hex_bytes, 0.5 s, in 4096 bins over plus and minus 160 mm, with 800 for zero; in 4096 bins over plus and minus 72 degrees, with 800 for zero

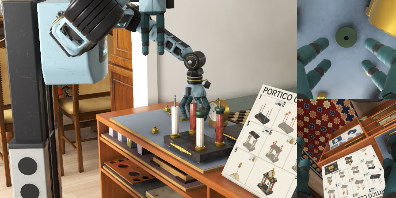R 8 179 1232, 0 100 0, 1 0 100, 112, tips 19 -66 131, 19 66 131, -19 66 131, -19 -66 131. L 167 548 1848, 0 100 -1, 72 0 -70, 48, tips 18 32 131, 19 -32 131, -19 -32 131, -19 32 131. Base. Camera 603, -1 25 97, 100 2 0

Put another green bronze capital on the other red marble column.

8008008008008008000008008008008008008008008008008008008007FE8088CF8058017FB91D800800800800800800800800800800800800800800800
